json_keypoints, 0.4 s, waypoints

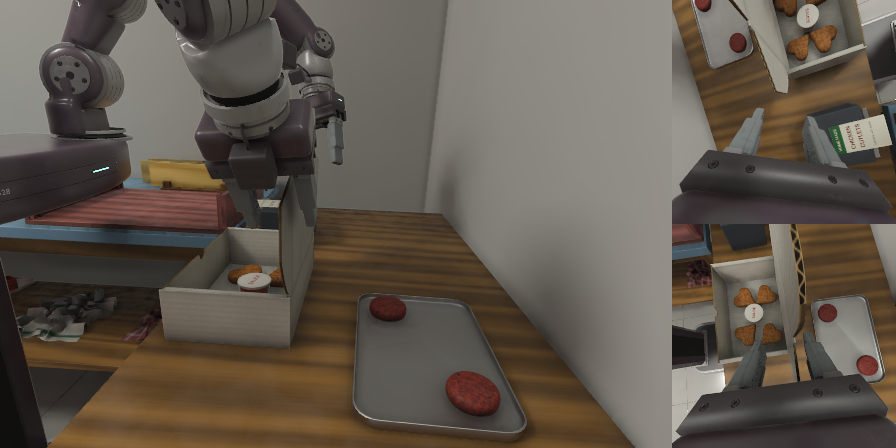R 484 -109 172, 8 54 -84, 100 1 10, 53. L 495 212 184, 13 -37 -92, -86 41 -29, 55. Base. Camera 567 -494 284, -5 95 -30, 100 7 4
{"right": {"points": [474.8, -173.7, 272.6, 447.4, -109.1, 168.5, 520.3, -108.2, 175.7]}, "left": {"points": [478.5, 256.7, 294.1, 462.2, 227.7, 172.9, 527.1, 196.9, 194.7]}, "base": [0.0, 0.0, 0.000]}

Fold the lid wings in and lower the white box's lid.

{"right": {"points": [474.5, -151.0, 269.8, 448.0, -82.8, 169.0, 515.1, -82.1, 174.2]}, "left": {"points": [512.8, 244.7, 289.5, 501.4, 200.2, 172.5, 572.5, 189.2, 193.8]}, "base": [0.0, -0.1, 0.000]}
